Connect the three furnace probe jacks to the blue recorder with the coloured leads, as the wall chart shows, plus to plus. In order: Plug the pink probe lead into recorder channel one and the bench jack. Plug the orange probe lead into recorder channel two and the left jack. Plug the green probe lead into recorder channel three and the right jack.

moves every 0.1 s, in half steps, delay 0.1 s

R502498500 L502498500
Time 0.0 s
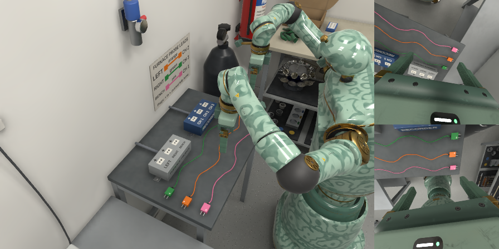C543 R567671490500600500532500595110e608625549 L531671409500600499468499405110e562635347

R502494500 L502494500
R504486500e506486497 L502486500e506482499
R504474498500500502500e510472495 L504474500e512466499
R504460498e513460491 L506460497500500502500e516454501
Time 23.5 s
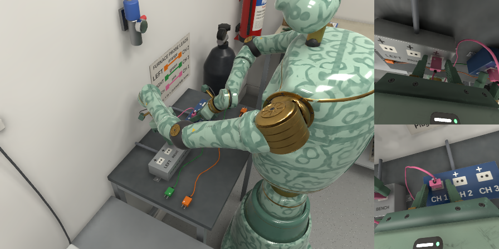C543 R506717488439573532548501588044e571654532 L485718453540589478548500588044e497659403

R527450487505494488500e497476511 L500444496499492510500
R529450491507488476500e488466511 L501440493492484511500
R528460496512480464500e480454509 L502448492490476519500
R527470499514476456500e472448504 L502464487488470527500
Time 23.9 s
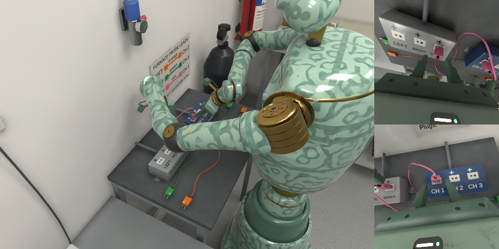C543 R511707486446579531541493591044e570649534 L485707453534592479541506591044e492656397

R529474502514474451500 L503470480488466532500
R531476506515474448500 L504474475489466534500
R535478510515474448500 L508476468489466534500
R540482514516474450503 L509482463489466534503
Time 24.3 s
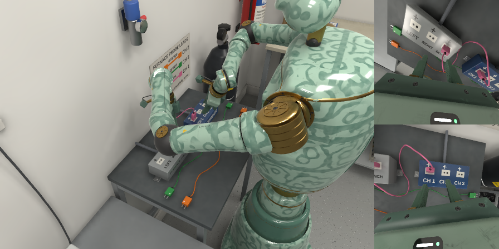C543 R517702486470590532516472595044e564638534 L485701448515596478514520597044e486651389

R547486519516472450500 L509484454489466534500
R552488524515472448500 L511488446489466534500
R558492530515474448500 L512492436489466534500e482470464
R562496534516474450500 L516498429489466534500
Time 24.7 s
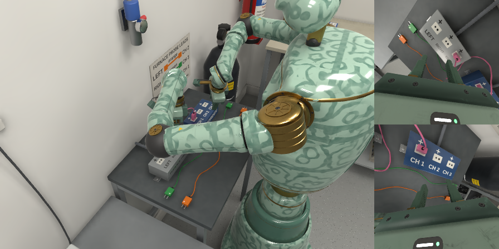C543 R527699491496592538485462591047e561630533 L488698438497596473484526595047e482644382

R570502539516474450500 L518504421489464534500
R573506542516474447500 L519508414487464535500
R575512545517474447500e496498497 L520516409487466535500
R576520547516472450500e501514497 L521522406487466535500
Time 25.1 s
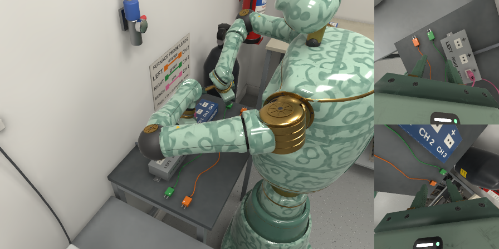C543 R542700499520584550453463581047e560626533 L491699421481591463454525585047e479637374

R576528547516474450500 L520530409489466534500
R574536546516474450500 L519538411489466534500
R567544543516474450500 L518550417486464533500e503514505
R557550537516474450500 L517556429486466533500
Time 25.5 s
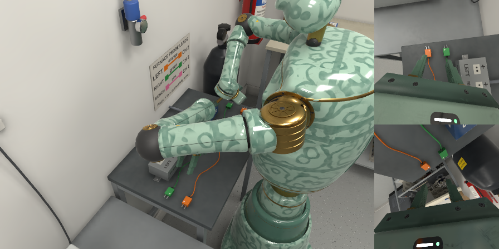C543 R557707509536568564428477565047e560630532 L495706401470582451429516569047e478634371

R543554529514476456500 L514558447490470531500
R528550517512480464500e489558467 L508552466493476524500
R516540507509484475500 L504542482495482519500
R506530503505490484500 L502530492496488514500
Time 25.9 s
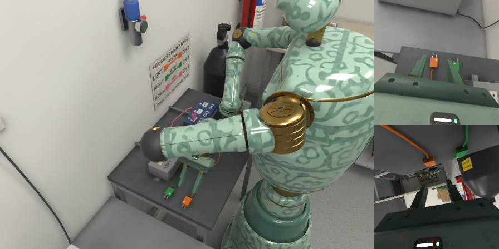C543 R566718514543549576414496551047e557641526 L498718391465571438415503552047e479640375

R501516502502496492500 L502514499498494505500
R503504501501498497500
hold
L502500499
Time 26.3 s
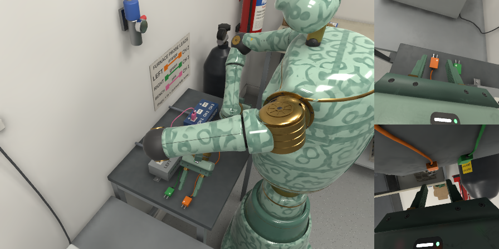C543 R566721515543545578412500548047e556646523 L498721391465568436412500548047e481643378

R500502500 L502502499
R504510507 L499510494
R507520512 L495522487
R507532512 L495534487
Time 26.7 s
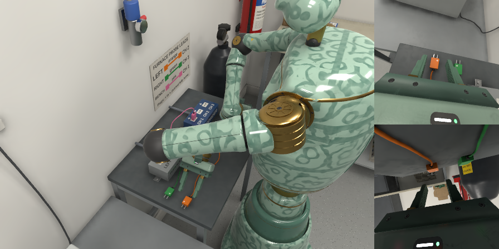C543 R566722516542545578412500548047e557647523 L497723390465569436413501549047e481644377

R507540508 L496540493499500503500e514538488
R505534504 L501536497e514534492
R501524502 L502526499
R500516500 L502514499502500499500
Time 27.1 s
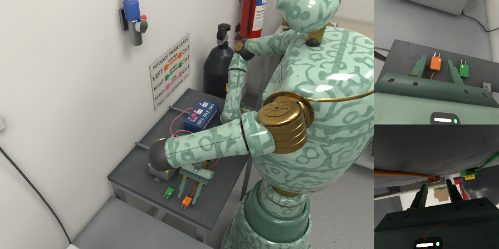C543 R567730517543545578412500548047e560653523 L497730388464568436412500548047e483651375

L500508500
R499502498
hold
R502500499
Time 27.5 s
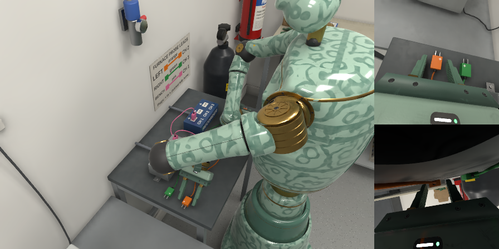C543 R567731517542545578412500548047e561655523 L497732388465568436412500548047e484652374

R502500499500500500460 L500500500500500500460
R500500500500500500460 L500500500500500500460
R500500500500500500461 L500498500500500500460
L502498499500500500490
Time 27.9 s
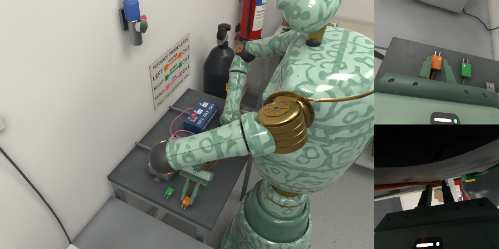C543 R567731517542545578412500548024e561655523 L497732388465568436412500548024e484652374

L502498499500500500490
L502500499500500500490
hold
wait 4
R500480500498498501500 L498480501501500502500
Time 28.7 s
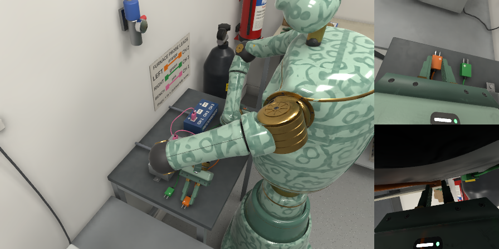C543 R567732517542545578412500548024e561655523 L497732388465568436412500548024e484652374

R496460497495496498500e495468519 L497458504505496502500
R488446495484490495500e503458530 L496446509516488505500
R480442493475480491500e513454541 L493442513527480508500
R473444492466474489500 L489444517535474510500
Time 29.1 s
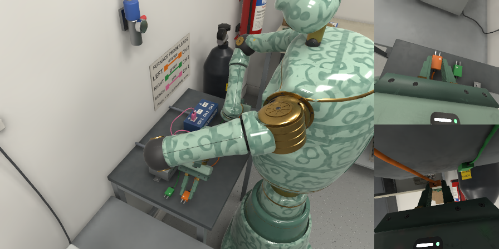C543 R565723516539552577409505542024e561649526 L496723390466573440410494543024e481646372

R467450491461470487500e534462545 L487450521539470513500
R461454487458470487500e537466541 L483454528542468513500
R458458487458468487500e534470536 L483456530544468512500
R453462485459468488500e533476530 L481460531544468512500
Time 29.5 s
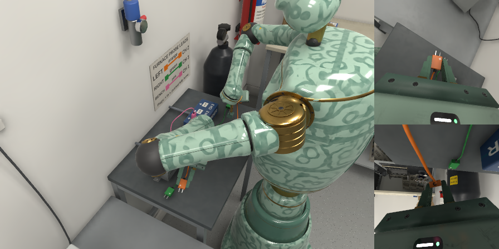C543 R558712514529570566404523517024e568641536 L493713395471586457404476518024e479637361

R450466484459468488500 L479464532541470512500
R446468484457468489500 L477466538542470513500
R446472484457468489500 L476470539544468512500
R443476484459468488500 L474476540544468512500
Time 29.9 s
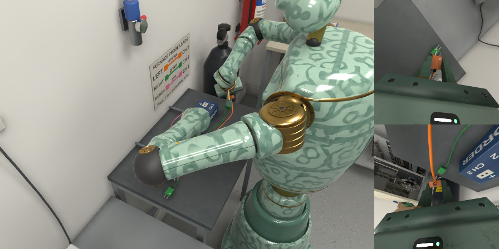C543 R547705511522585548406532486024e575639541 L489705403470593479407467486024e479633351

R442480482459468488500 L476480539544470512500
R442486482457470489500 L476484539542470513500
R443490484457468489500 L476488539544470512500
R445494483457468489500 L474492540544470512500
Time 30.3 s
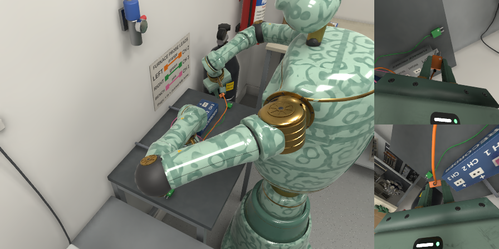C543 R534701507522594525416531456024e577642541 L483701411464593501416468455024e481633344

R446498482459468488500 L476496539544470514500
R449502483459468488500e476532474 L477500536542470513500
R452506483456468488500 L477504533542470513500
R456512486456470488500 L480510530544468514500
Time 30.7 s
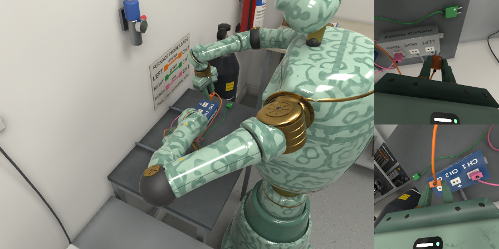C543 R523701503527596501432520429024e573647537 L478701419454586520432480429024e483638341

R459518488460470490500 L482516529544470514500
R462528489467474491500 L482528526536474512500
R466536492476480493500 L483536523527480508500
R476538495486488496500 L488538516516490505500
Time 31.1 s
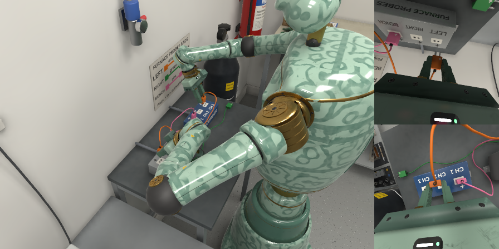C543 R515705502536592482447504415024e566652529 L474704425442576531448496414024e486646340

R489534497 L494534510
R497520499 L500520504
hold
L502502499
